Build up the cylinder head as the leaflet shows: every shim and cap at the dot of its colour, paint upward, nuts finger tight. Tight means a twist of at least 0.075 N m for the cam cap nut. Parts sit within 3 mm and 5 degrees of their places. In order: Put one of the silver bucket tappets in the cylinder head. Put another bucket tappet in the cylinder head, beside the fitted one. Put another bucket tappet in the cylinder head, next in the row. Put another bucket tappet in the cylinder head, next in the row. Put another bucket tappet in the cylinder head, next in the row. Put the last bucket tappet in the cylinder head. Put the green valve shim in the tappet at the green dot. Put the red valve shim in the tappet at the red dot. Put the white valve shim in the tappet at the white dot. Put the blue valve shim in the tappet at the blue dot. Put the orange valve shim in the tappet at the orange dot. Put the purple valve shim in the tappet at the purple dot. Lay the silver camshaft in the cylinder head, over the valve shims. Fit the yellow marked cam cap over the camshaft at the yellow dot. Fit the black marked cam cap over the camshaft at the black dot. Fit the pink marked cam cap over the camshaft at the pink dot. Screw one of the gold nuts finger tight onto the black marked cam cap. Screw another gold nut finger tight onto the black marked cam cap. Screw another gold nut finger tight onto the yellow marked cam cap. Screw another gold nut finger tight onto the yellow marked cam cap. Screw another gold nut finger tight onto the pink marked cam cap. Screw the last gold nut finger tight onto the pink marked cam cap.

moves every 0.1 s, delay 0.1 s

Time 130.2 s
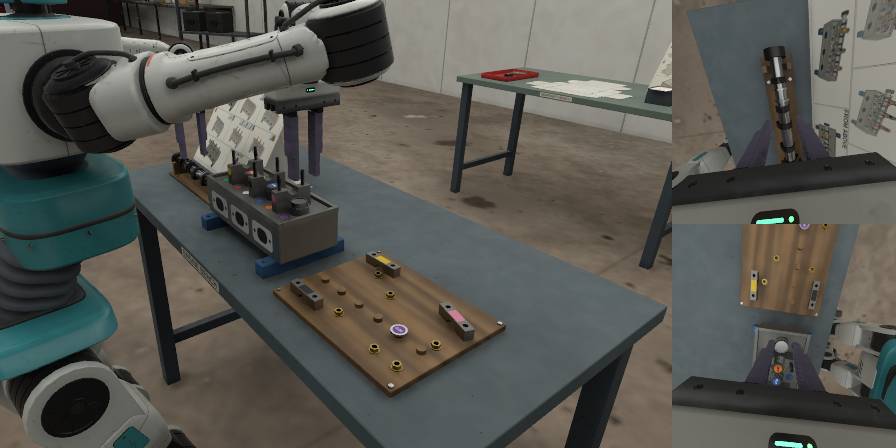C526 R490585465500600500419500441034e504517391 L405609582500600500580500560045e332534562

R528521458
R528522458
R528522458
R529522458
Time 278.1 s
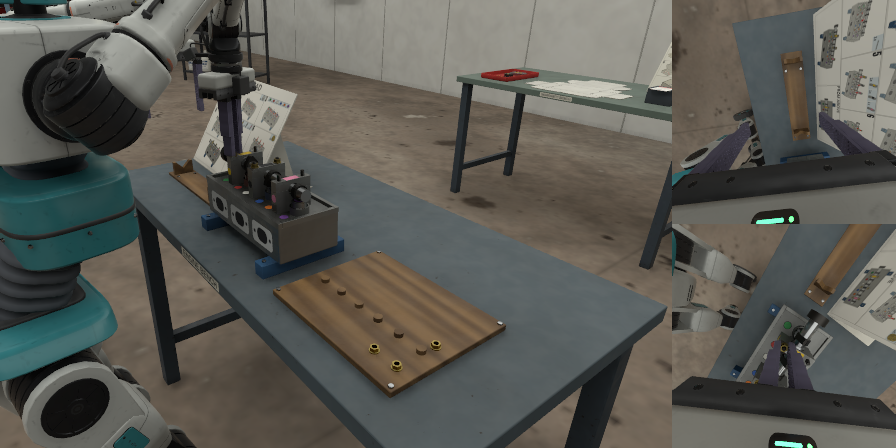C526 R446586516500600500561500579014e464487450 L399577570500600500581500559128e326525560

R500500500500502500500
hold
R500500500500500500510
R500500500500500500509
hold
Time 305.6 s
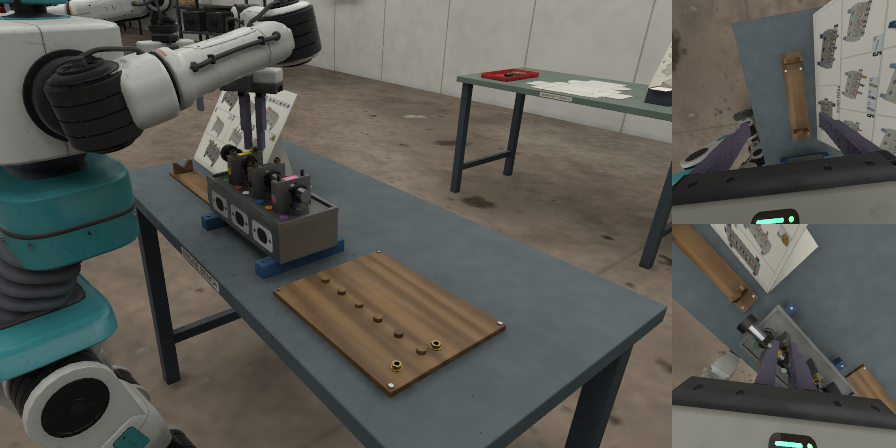C526 R456586524499600500598501480019e483518454 L399577570500600500581500559128e326525560

R500500500
hold
hold
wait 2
R500500500500525500500e498494500
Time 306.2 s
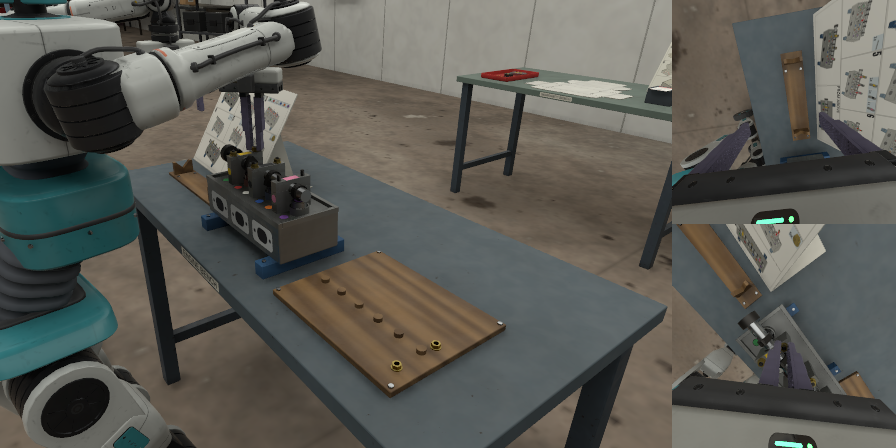C526 R456586524500600500599500485012e483519454 L399577570500600500581500559128e326525560

R500500500500549500500
R500500500500556500500
R500500500500557500500
R500500500500557500500
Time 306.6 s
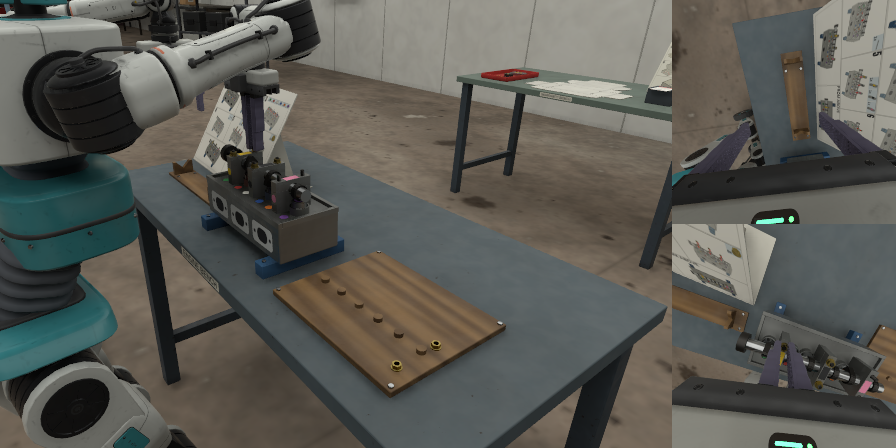C526 R456586524500600500558500419012e483516454 L399577570500600500581500559128e326525560

R500500500500557500500e497491500
R500500500500557500500
R500500500500558500500
R500500500500558500500
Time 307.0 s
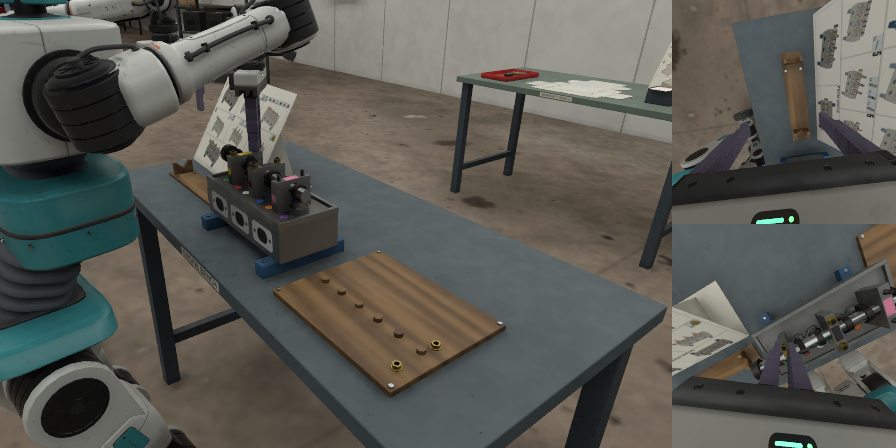C526 R456586524500600500475500403012e482512453 L399577570500600500581500559128e326525560

R500500500500557500500
R500500500500557500500e495489500
R500500500500557500500
R500500500500557499500
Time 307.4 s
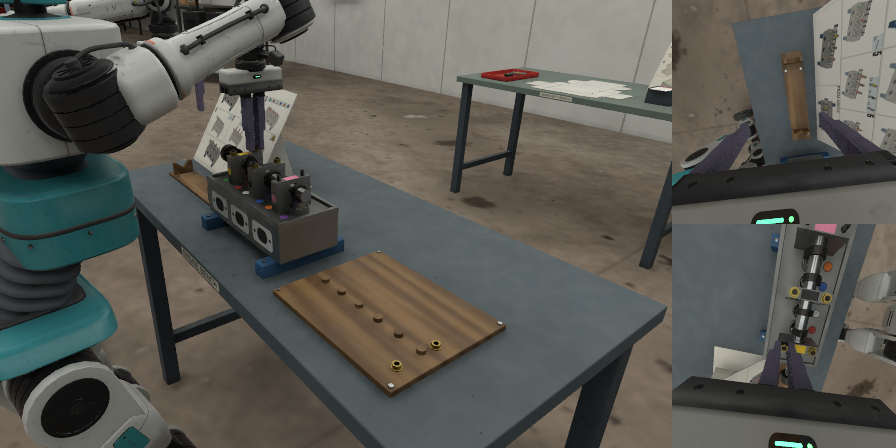C526 R456586524499600500410499457012e480508453 L399577570500600500581500559128e326525560

R500500500500557499500
R500500500500557500500
R500500500500557500500e493488500
R500500500500558500500
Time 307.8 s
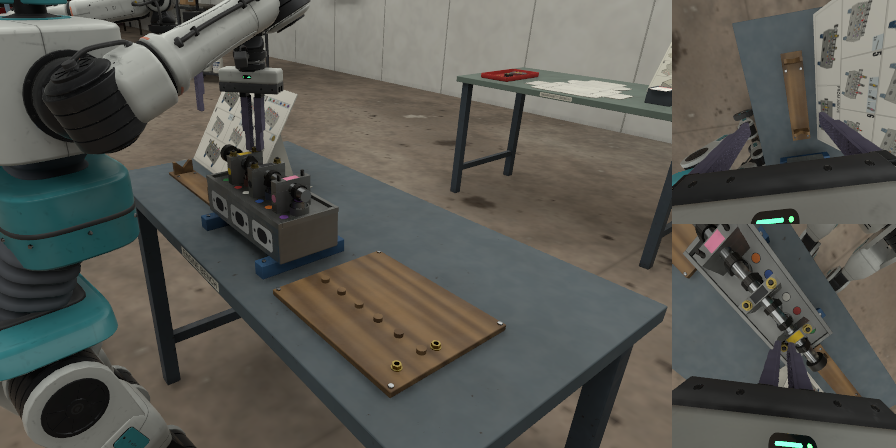C526 R456586524499600500409499541012e477504453 L399577570500600500581500559128e326525560

R500500500500558500500
R500500500499557500500
R500500500499557500500
R500500500500557499500e488487501
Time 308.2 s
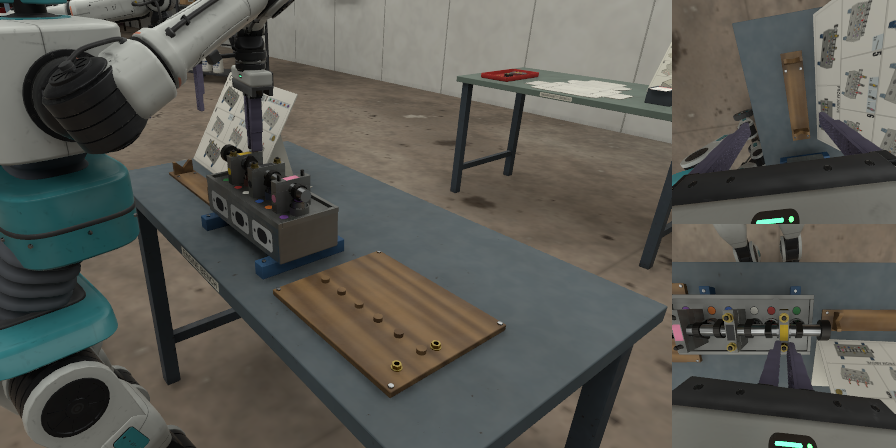C526 R456586524499600500473500596012e474500453 L399577570500600500581500559128e326525560

R501500500500557499500
R501500500499557499500
R501500500499553500510
R501500500500533500507
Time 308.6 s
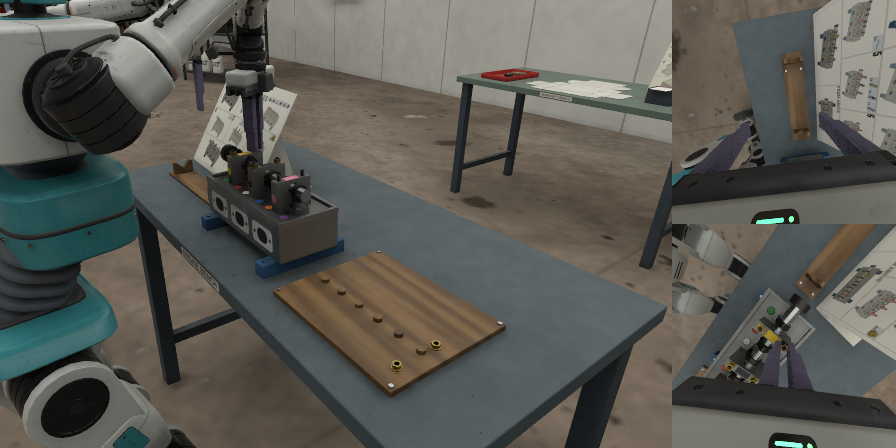C526 R456586524499600500555500584012e469495454 L399577570500600500581500559128e326525560

R501500500500512499500
hold
R500500499500496500500
R499500499500476500500
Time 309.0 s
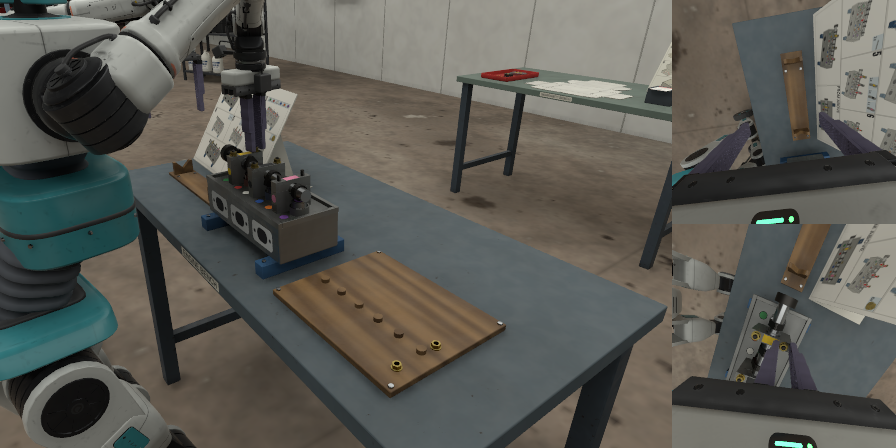C526 R457586524500600500562500579019e468494454 L399577570500600500581500559128e326525560

R499500500500455500500
R500500501500447500500
R500500500500445500500e509509500
R500500500500445500500
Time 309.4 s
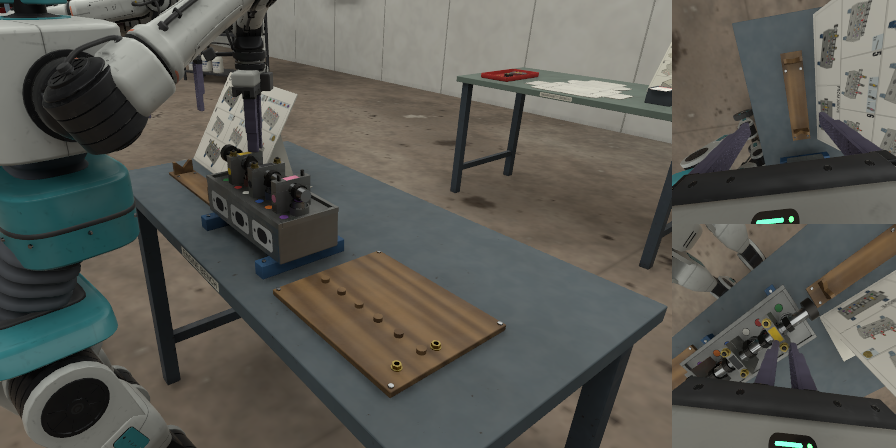C526 R457586524500600500492500600019e473498453 L399577570500600500581500559128e326524560

R500501500500445500500
R500501500500445500500
R500500500500445500500
R500500500500445501500
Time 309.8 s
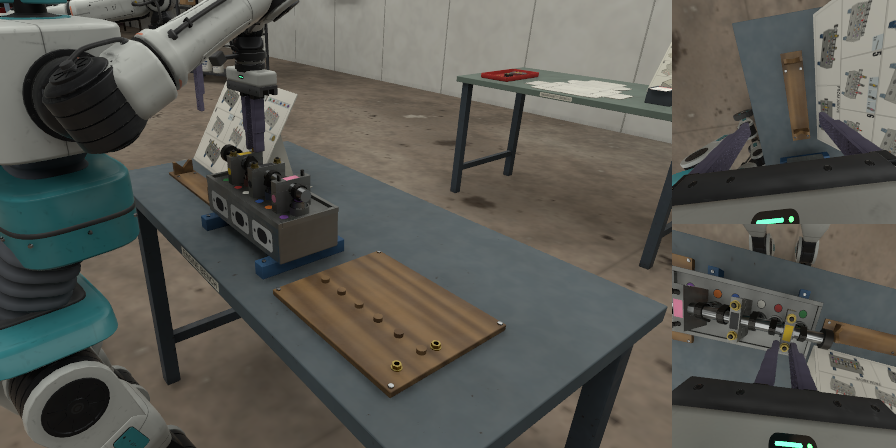C526 R456586524500600500420500560019e477503453 L399577570500600500581500559128e326524560

R500500500500446501500
R500500500500446500500e504507500
R499500500500445500500
R500500500500445500500
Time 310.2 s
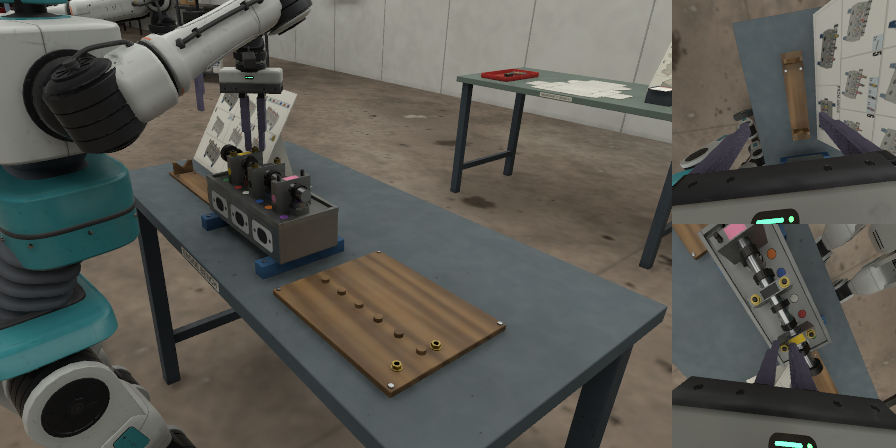C526 R456586524500600500400500492019e479506453 L399577570500600500581500559128e326525560

R500500500500445500500
R500500500500445500500
R500500500500445500500
R501500500500445500500
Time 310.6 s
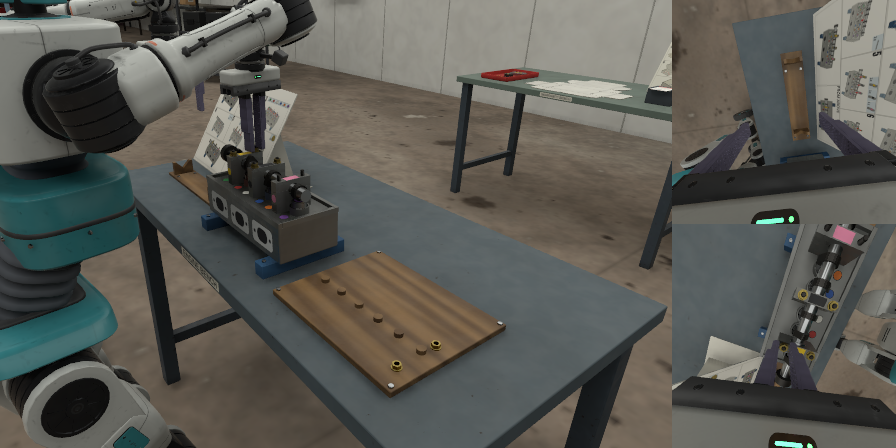C526 R456586524500600500440500420019e481511453 L399577570500600500581500559128e326525560

R500500500500445500500e501505502
R500500500499445500500
R499500500500449500489
R500501500500469500500
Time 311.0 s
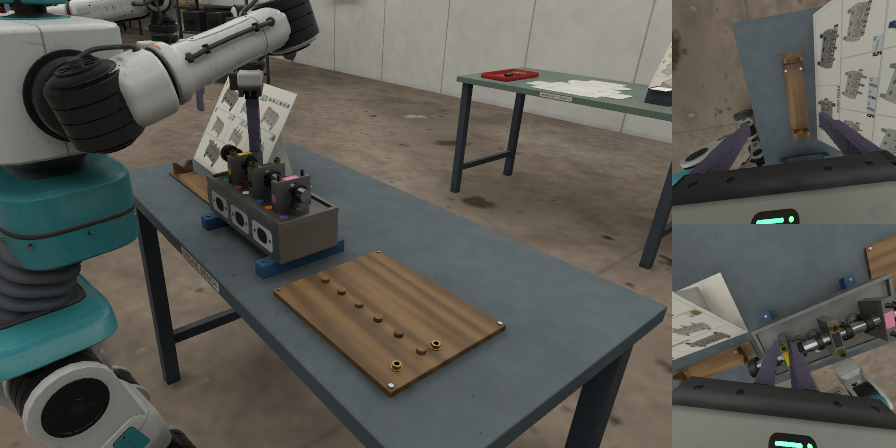C526 R457586524500600500518500402019e482514453 L399577570500600500581500559128e326525560

R500500500500489500500
hold
hold
hold
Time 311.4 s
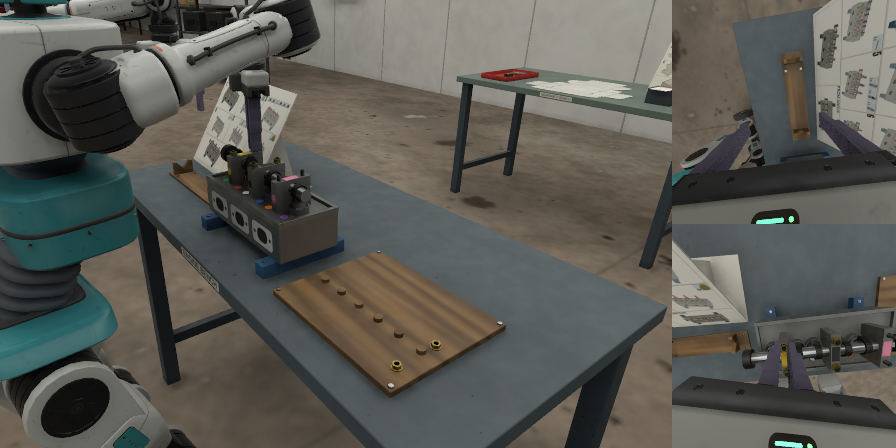C526 R456586524500600500536500407013e483515453 L399577570500600500581500559128e326525560

hold
R500500500500500500495
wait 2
R500500500499525500500
R500500500500549500500
R500500500500557500500e497490499
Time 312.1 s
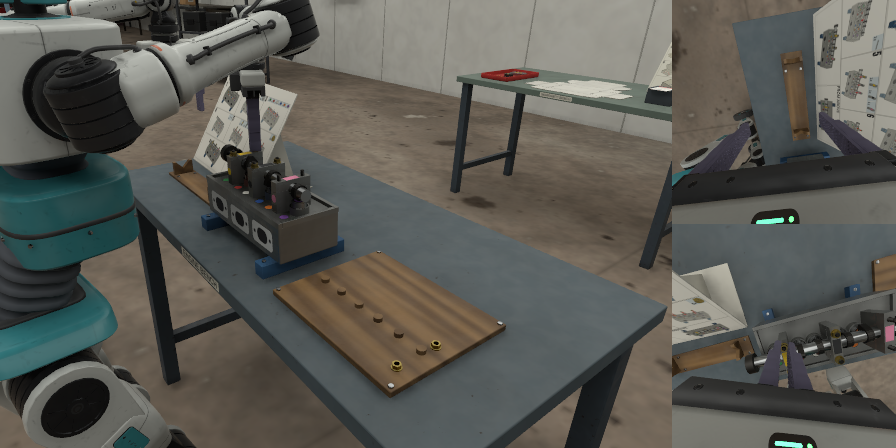C526 R456586524500600499511500401012e482515454 L399577570500600500581500559128e326525560

R500500500500557500500
R500500500500558500500
R500500500500558500500
R500500500500558499500
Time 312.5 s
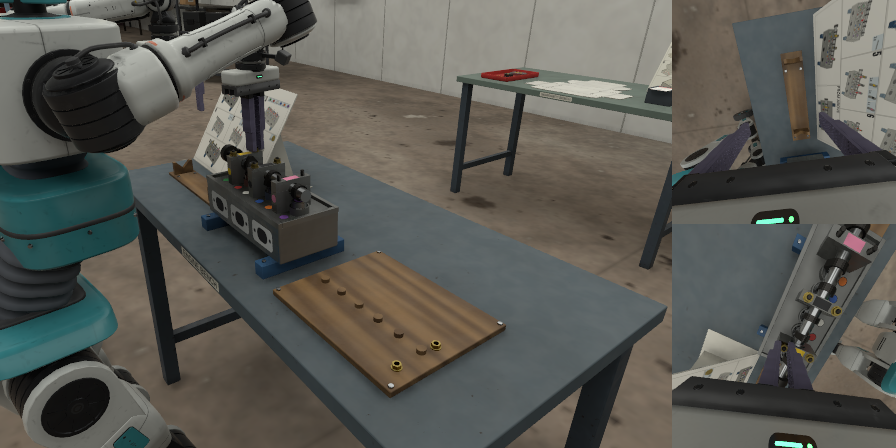C526 R456586524499600500431499428012e481511453 L399577570500600500581500559128e326524560

R500500500500558499500
R500500500500557499500e494489500
R500500500500557500500
R500500500500558500500
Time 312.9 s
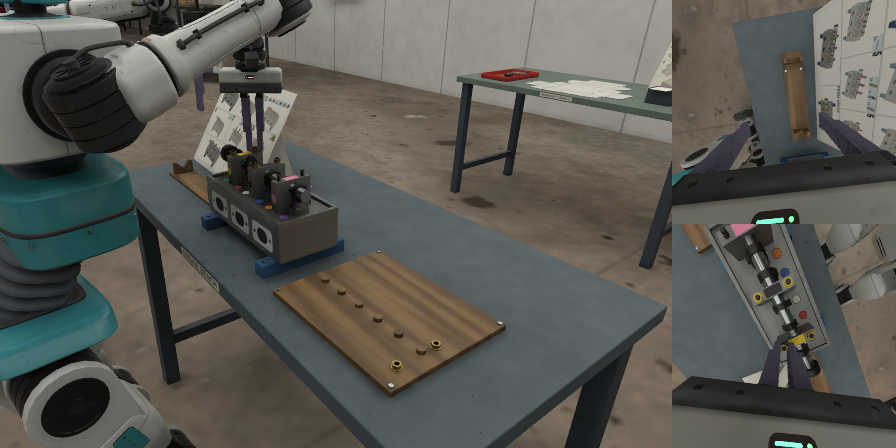C526 R456586524499600500402499518012e479506453 L399577570500600500581500559128e326524560

R500500500500558499500e491487500
R501500500500558499500
R501500500500558499500
R501500500499557499500
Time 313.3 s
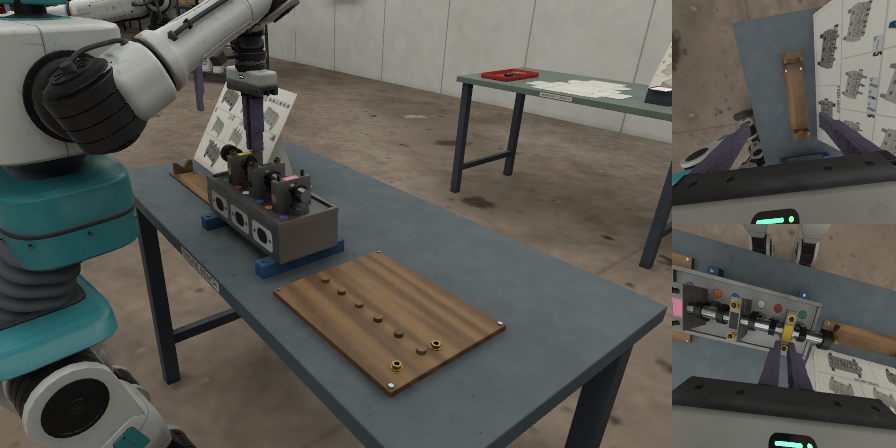C526 R456586524499600500452499588012e475501453 L399577570500600500581500559128e326525560

R501500500499557500500
R501500500500558499500e488486501
R501500500500558499500
R501500499500558499500
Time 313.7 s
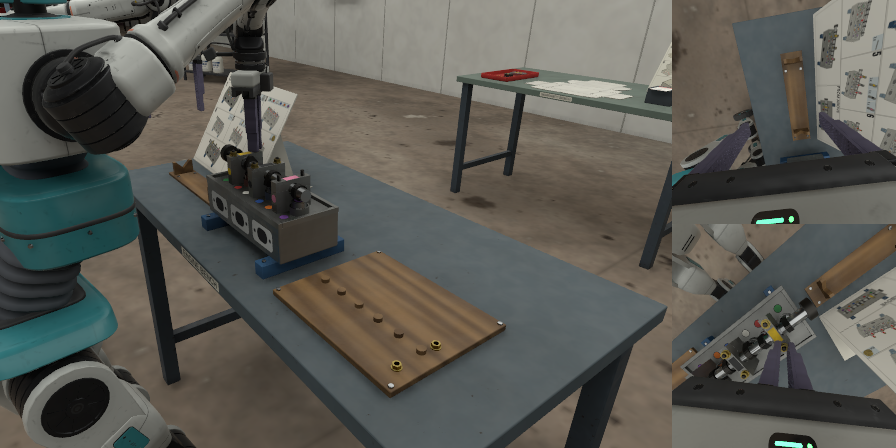C526 R456586524499600500536500593012e471496453 L399577570500600500581500559128e326524560

R501500499499554499500
R501500499499533500500
R500500500500512500500
hold
